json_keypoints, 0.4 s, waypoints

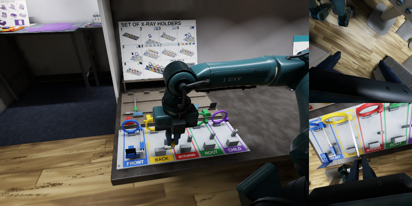R 333 -230 102, -1 0 -100, -35 -94 1, 11. L 285 379 242, 0 0 -100, 0 100 0, 110. Base. Head -29 37. Camera 105 -42 463, 70 -39 -60, -48 -87 0
{"right": {"points": [333.8, -229.3, 222.5, 338.2, -215.2, 102.4, 327.3, -244.1, 102.5]}, "left": {"points": [284.5, 379.1, 362.2, 284.4, 444.0, 242.2, 284.7, 314.0, 242.3]}, "base": [0.0, 0.0, 0.000], "head": [-0.506, 0.647]}

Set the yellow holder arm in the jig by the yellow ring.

{"right": {"points": [332.5, -227.1, 185.4, 336.6, -217.5, 65.4, 329.5, -236.4, 65.4]}, "left": {"points": [284.5, 379.0, 362.3, 284.4, 443.9, 242.2, 284.7, 313.9, 242.3]}, "head": [-0.504, 0.647]}
